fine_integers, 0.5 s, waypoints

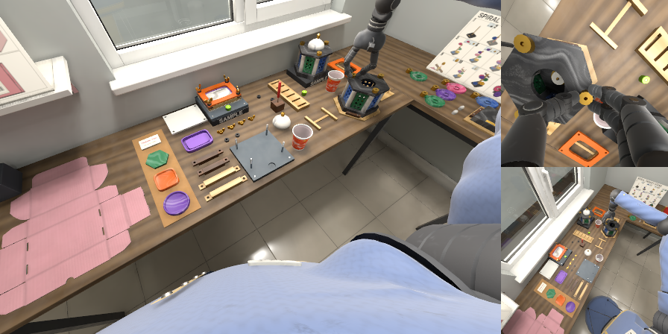R 871 -654 157, 0 -1 -100, 53 85 0, 13, tips 0 -19 176, 15 16 178, -15 17 177. Base. Camera 127 -22 650, 55 -10 -83, -19 -98 0
87113,-65400,15659,8631,30165,-72,1299,0,-1930,17606,1517,1557,17773,-1517,1681,17709,0,0,0

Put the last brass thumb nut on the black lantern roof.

86980,-65075,15526,21281,23097,-21,21,0,-1132,17274,1517,1068,17627,-1517,1238,17525,4,-1,-4
